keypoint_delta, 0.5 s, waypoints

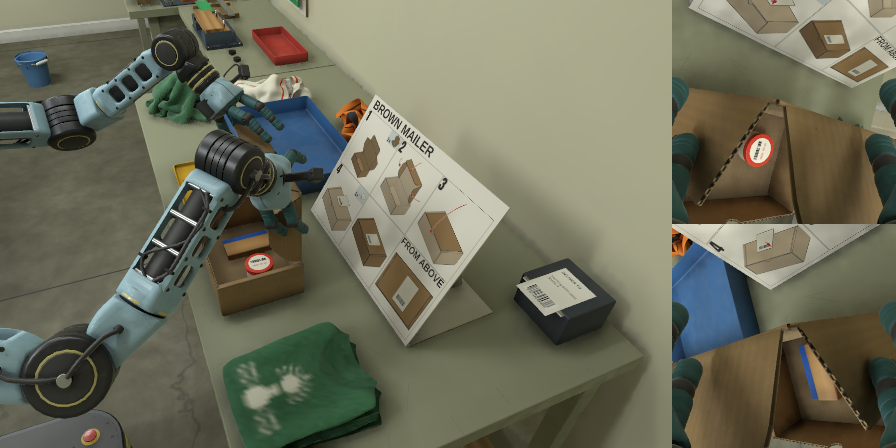R -63 508 684, 29 70 65, 5 67 -74, 104, tips 19 -60 131, 19 60 131, -19 61 131, -19 -60 131. L -139 508 861, 67 71 -23, 51 -66 -55, 104, tips 19 60 131, 19 -60 131, -19 -61 131, -19 60 131. Base. Camera 1579, 2 64 77, 100 -2 0

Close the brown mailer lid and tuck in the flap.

R450528487509474508530487511t500500500i500500500m500498501r500499499 L457528473511474502529488515t500500500i500500500m500502500r500500500 B500500500
